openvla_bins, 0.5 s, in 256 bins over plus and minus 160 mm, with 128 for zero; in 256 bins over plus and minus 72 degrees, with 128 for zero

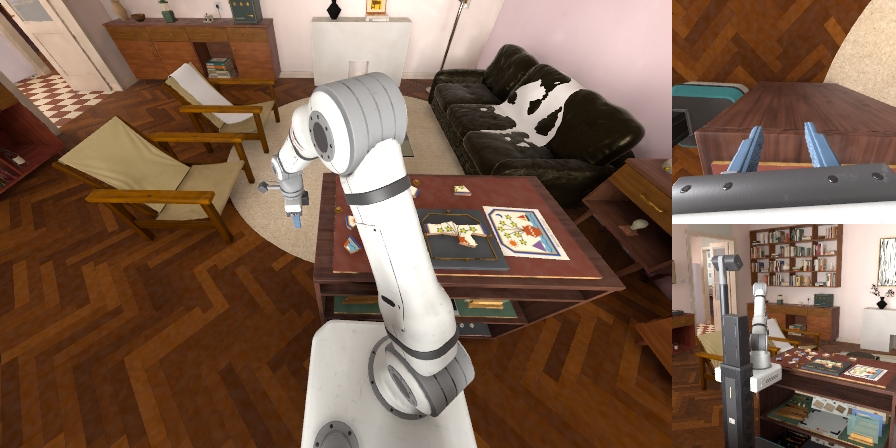R -132 -20 781, 0 62 78, -9 -78 62, 48. Base. Head 3 52. Camera 1530, 0 -62 -78

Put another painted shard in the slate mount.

128 128 128 128 128 128 111 156 127 130 128 128
